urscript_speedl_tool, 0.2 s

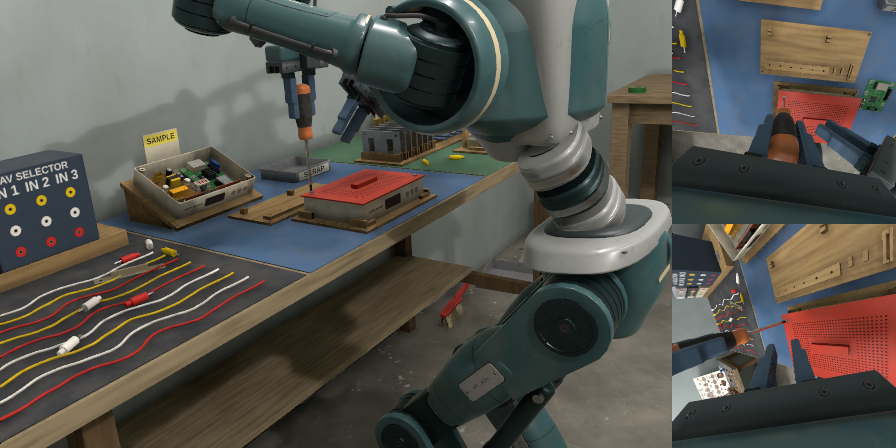R -5 228 1253, -54 73 -42, 45 67 58, 21. L -78 172 1206, -1 100 -1, 71 1 70, 29. Base. Camera 376, -3 31 95, 100 8 0

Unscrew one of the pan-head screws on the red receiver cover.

speedl(in_tool([0.000, 0.000, 0.000, 0.00, 0.00, 0.00]), a=5) # right
rq_move(206) # right
speedl(in_tool([0.002, -0.004, 0.000, 0.02, -0.02, -2.20]), a=5) # left
rq_move(255) # left
set_base([0.000, 0.000, 0.00])
